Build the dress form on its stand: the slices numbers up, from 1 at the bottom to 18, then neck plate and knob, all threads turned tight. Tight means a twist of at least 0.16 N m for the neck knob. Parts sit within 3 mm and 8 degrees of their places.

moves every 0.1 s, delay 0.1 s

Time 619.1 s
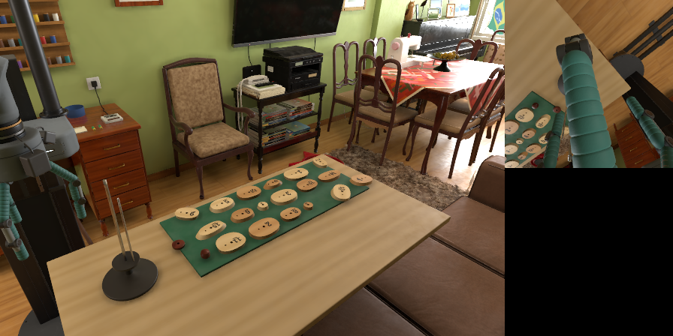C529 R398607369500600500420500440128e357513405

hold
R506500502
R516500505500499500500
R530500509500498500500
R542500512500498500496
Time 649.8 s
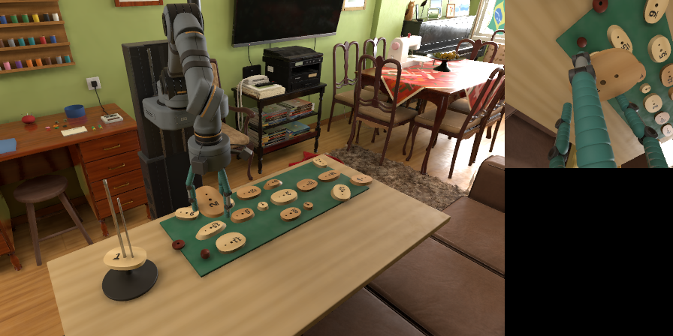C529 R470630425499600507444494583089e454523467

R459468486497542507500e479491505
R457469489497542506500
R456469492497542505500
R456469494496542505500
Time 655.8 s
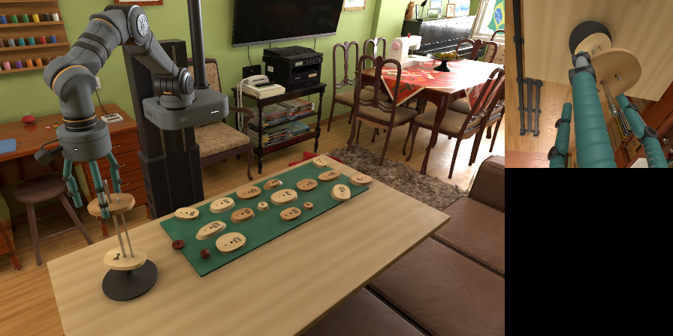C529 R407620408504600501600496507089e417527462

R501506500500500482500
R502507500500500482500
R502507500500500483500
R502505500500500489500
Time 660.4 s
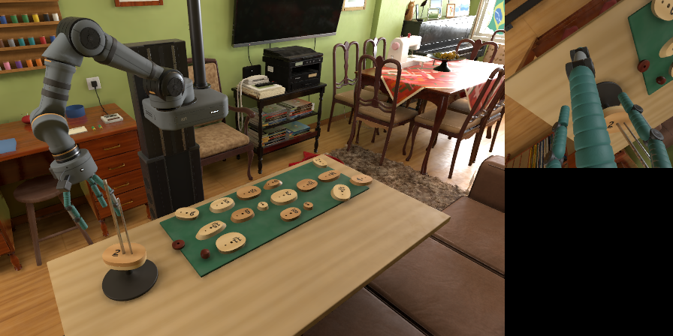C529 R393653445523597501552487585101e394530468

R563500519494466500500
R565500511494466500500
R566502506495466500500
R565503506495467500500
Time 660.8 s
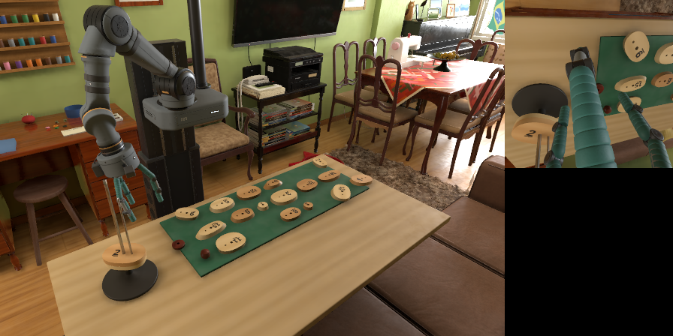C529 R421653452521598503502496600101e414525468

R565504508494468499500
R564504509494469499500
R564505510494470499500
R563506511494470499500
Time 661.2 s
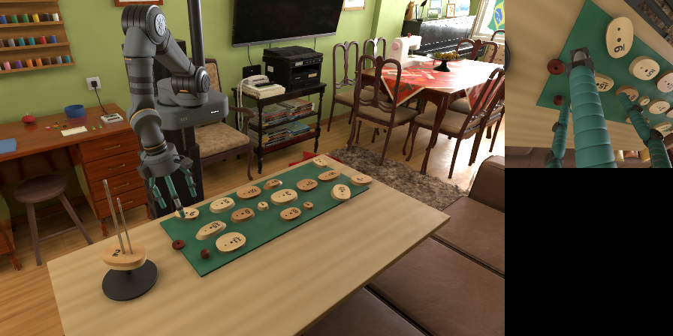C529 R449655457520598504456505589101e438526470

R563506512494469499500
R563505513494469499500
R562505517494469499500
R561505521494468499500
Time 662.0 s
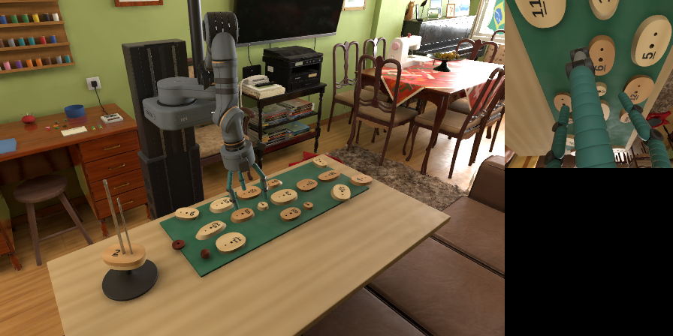C529 R501661479518598506402517510101e482531491

R549505540494466498497
R548506543494467499497
R546506544494468499500
R544506542495469498500
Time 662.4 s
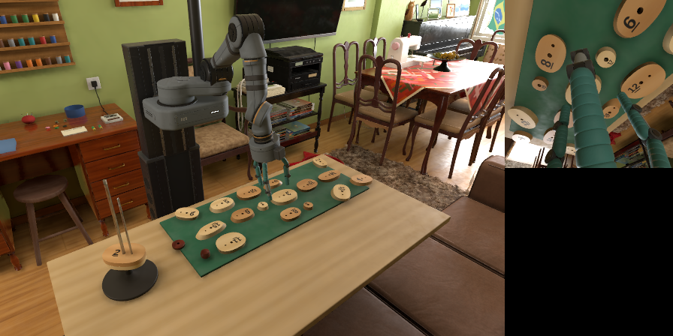C529 R521663498517598506411518459098e498534509

R537510536496474498500
R528515526497481499500
R516518514499489499500
R507518505500495499500
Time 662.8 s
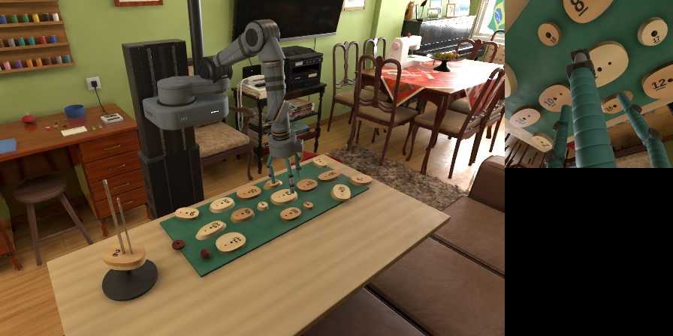C529 R533670511516599507428516433098e507541520

R501511501
hold
R500499500
hold
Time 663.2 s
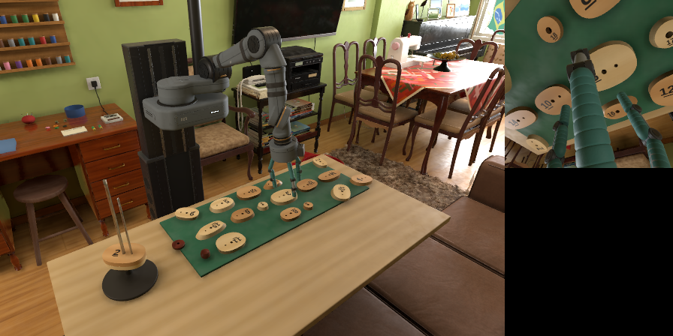C529 R533672511516598507429517432098e507544520

hold
hold
R500500499
hold
hold
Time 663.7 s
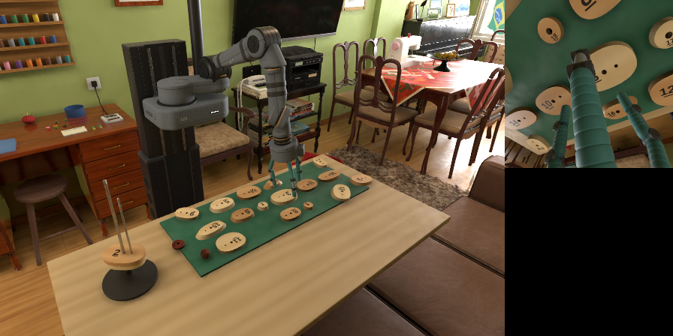C529 R533672511516598507429517432098e507544520

hold
R499506500
R498513500500499500500
R499515500
R500513501499499500481
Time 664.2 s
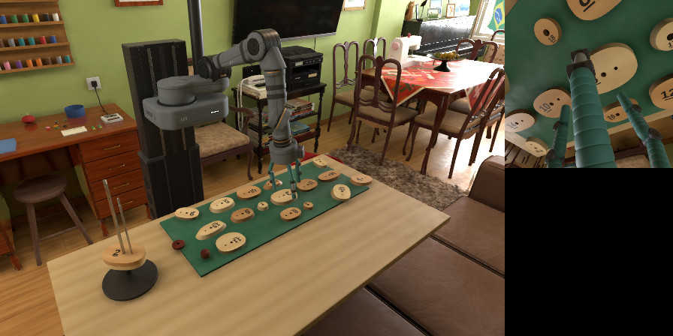C529 R533676511516598508429517431098e508548519

R500508500499500500500
R500503500
hold
hold
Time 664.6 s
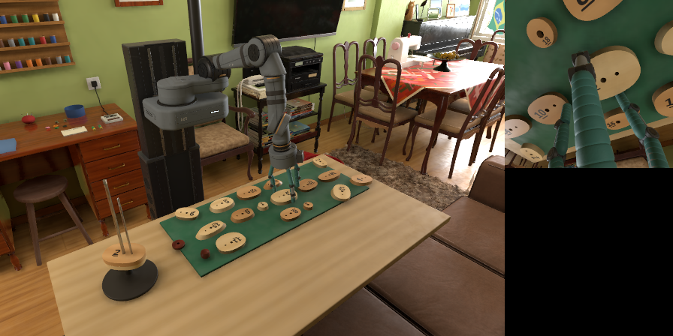C529 R533679511516598507429517431089e508550519

hold
R501501500
hold
hold
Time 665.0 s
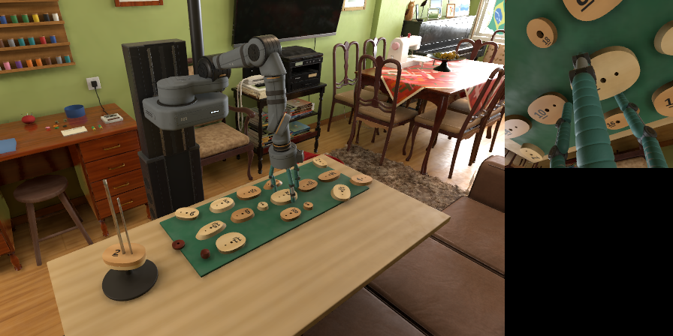C529 R533679511516598507429516431087e508550519

R501500500
R501497500
R500488500
R499478500
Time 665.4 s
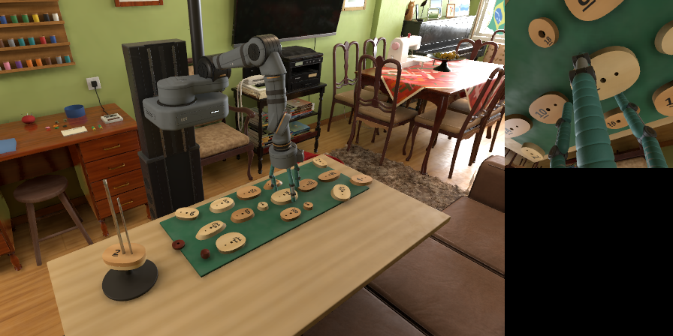C529 R533677511516598507429517431087e507548520

R499476500
R500479500
R500488500
hold
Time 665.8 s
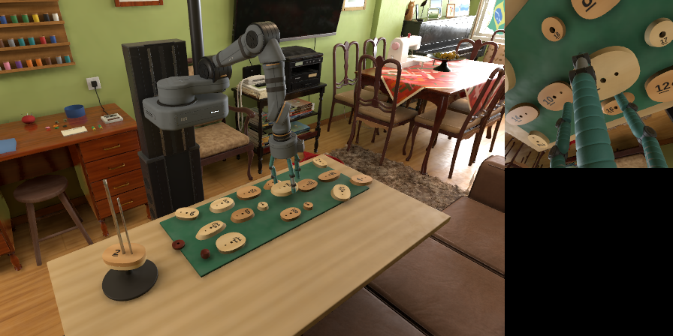C529 R533668511516598507429516431087e506539520

hold
hold
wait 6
R495495493501506501500
R488490483502513502500
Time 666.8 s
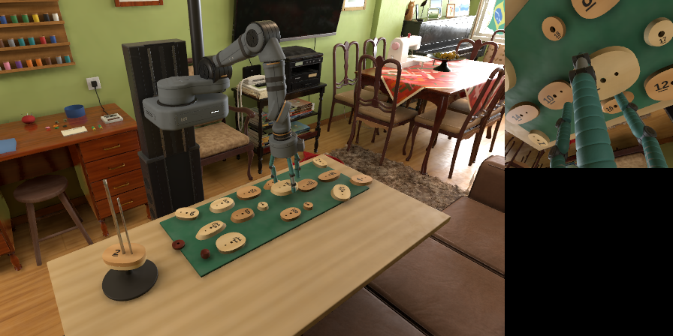C529 R532668511516598507428517432087e506538519

R479485472504520503500
R472480464505527504500
R467476457505532505500
R465474454505535505500
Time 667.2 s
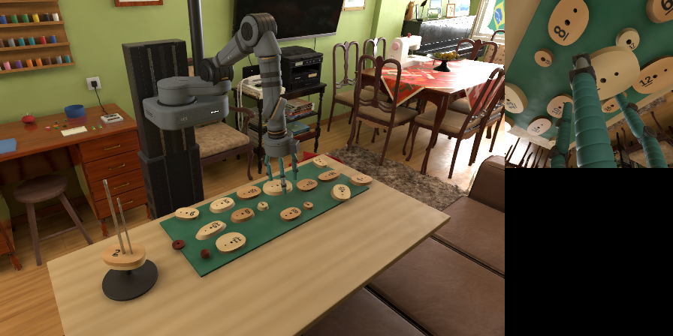C529 R523660497513599506409515462087e500529505

R464474453505536505500
R463474454505536506500
R463473453504537506500
R463473453502537506500
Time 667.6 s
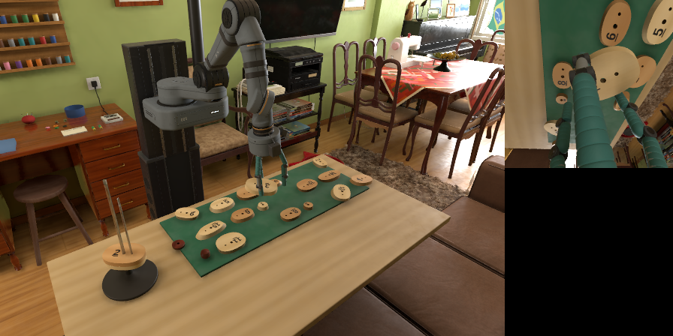C529 R508648476509599507402508516087e485521492

R462473455502537507500
R461473457502538507500
R459472458501539506500
R456471461500539506500
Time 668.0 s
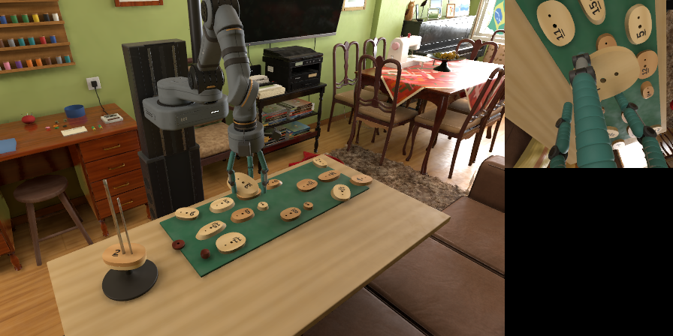C529 R492636456504600507426498567087e473518487

R454471465500539506500
R452471468500539506500
R450471471499540506500
R449471474499540506500
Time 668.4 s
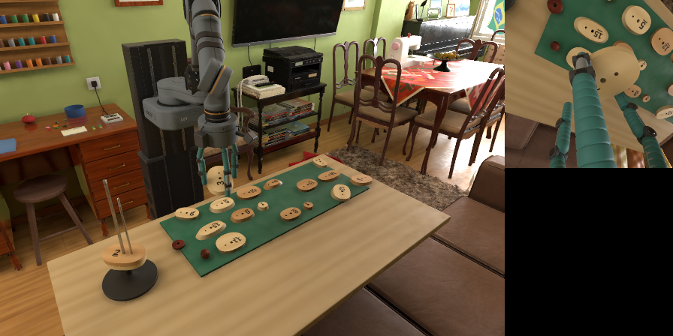C529 R472623440499600506477494597087e462516484

R448471477499540507500
R446470479498540507500
R446471481497539506500
R446471481497539506500
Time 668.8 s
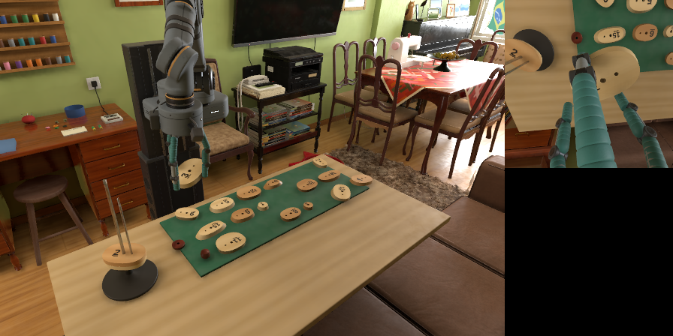C529 R449610429493600505538498592087e451516480

R446471481496540506500
R446472480495540506500
R446474479495539506500
R448478477495537505500
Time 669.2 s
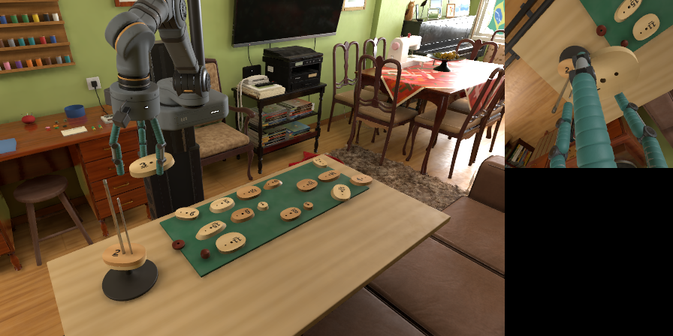C529 R425597419487599505584508554087e440519473

R456489476495532505500
R467500477496525504500
R481508484497515502500
R492511492498506501500
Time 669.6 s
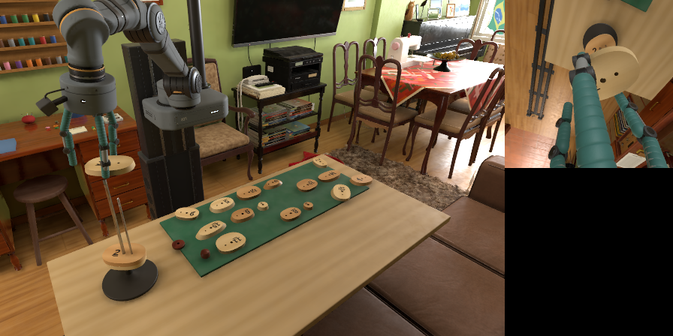C529 R408593409483598505598516512087e430526463

R498507497499502501500
hold
hold
R500501500
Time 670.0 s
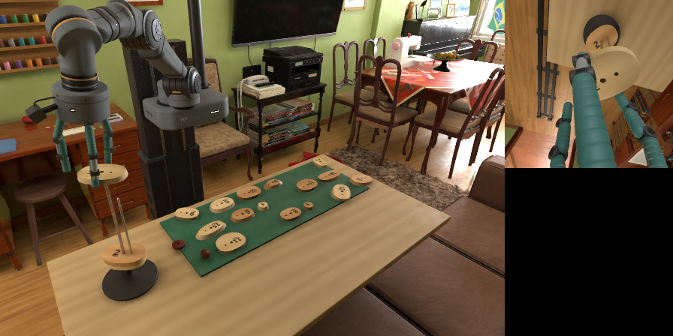C529 R407596408483598505598517508087e430527462

hold
hold
hold
hold
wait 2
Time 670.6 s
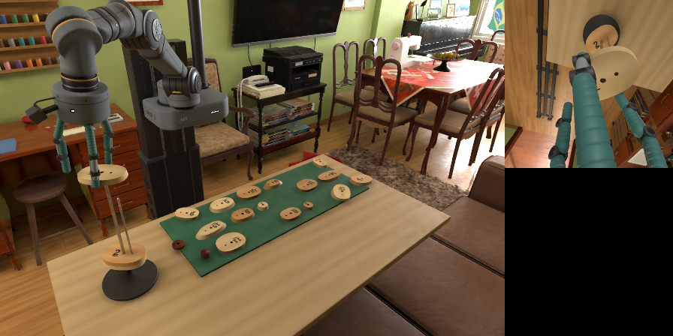C529 R407596408483598505598517508087e430527462

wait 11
R501503501
R501506501
R500507500
R500506500
R500504500
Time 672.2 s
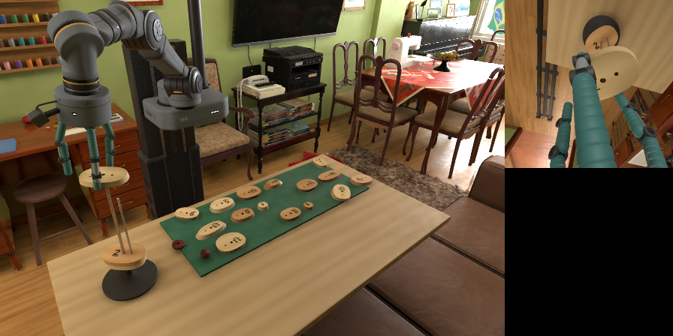C529 R407599408483598505598517508087e431528462

hold
hold
hold
hold
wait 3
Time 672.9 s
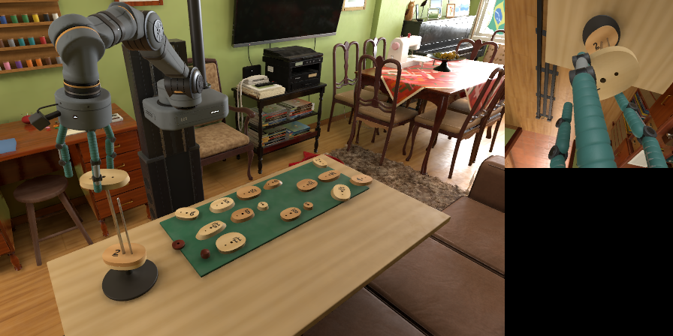C529 R407599408483598505598517508087e431528462

R500506500
R500514500
R500520500
R500523500
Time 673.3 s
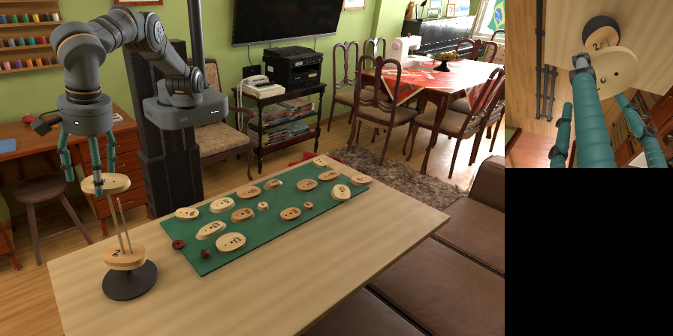C529 R407605408483598505598517508087e432529462

R500525500
R500524500
R500520500
R500515500499500499500
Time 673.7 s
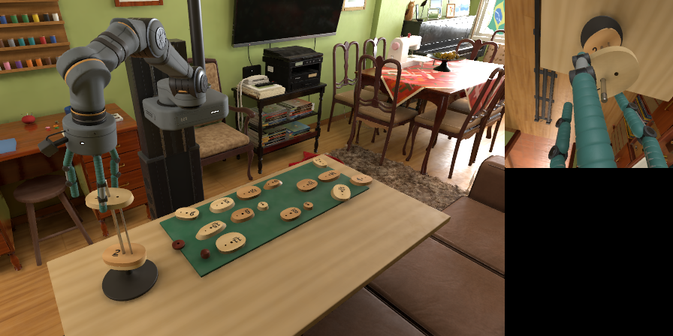C529 R407615408483598505598517508087e433533461

R499510501500500493500
R498506501500501486500
R498505500500501483500
R499505500500501483500
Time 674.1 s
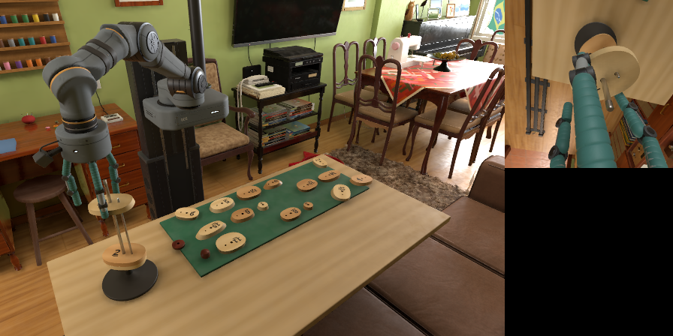C529 R407619408500600506600499507087e424535459

R499505500500501483500
R500506500500501483500
R500507500500501483500
R500507500500501484500
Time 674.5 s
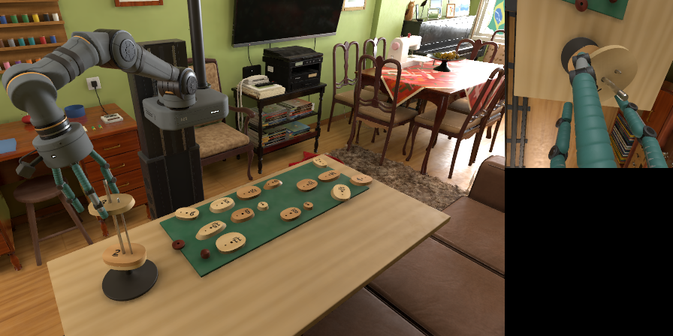C529 R406620408526596507596474506087e410539456

R501505500500500490500
R501503500500500498500
R501501500500500507500
R501499499500499511500
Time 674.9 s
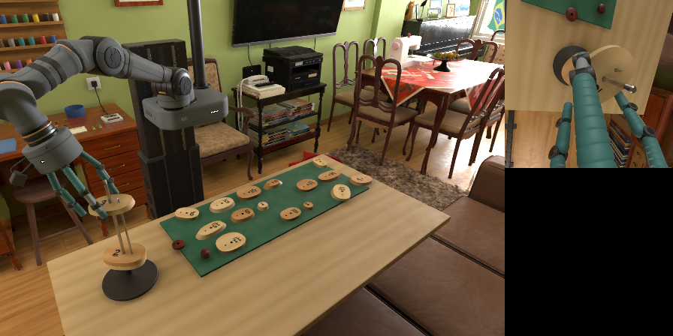C529 R406621408531595507595468505087e407541456

R501498499500499508500
hold
hold
hold
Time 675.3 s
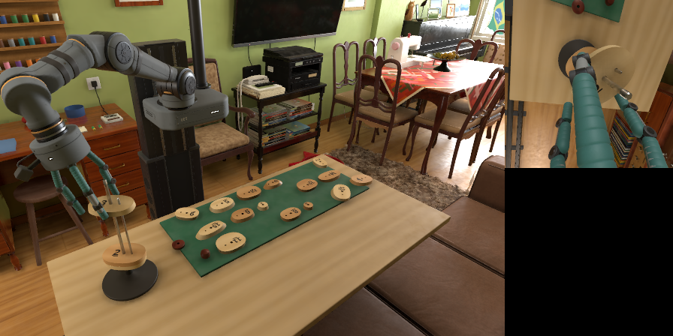C529 R406621408524597507597475506087e411539457

hold
hold
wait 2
R500511500
R500523500
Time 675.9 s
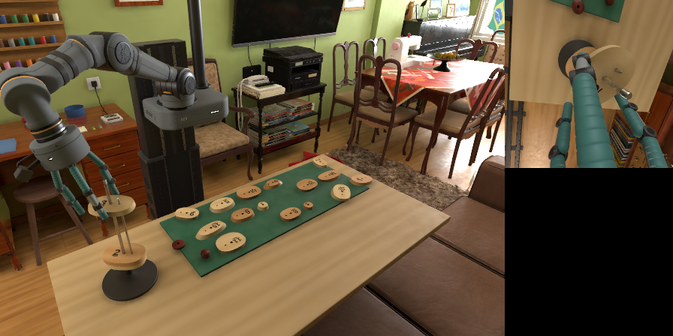C529 R406621408524597507597475506087e411540456

R500534500
R500541500500500501500
R499544500
R499544499
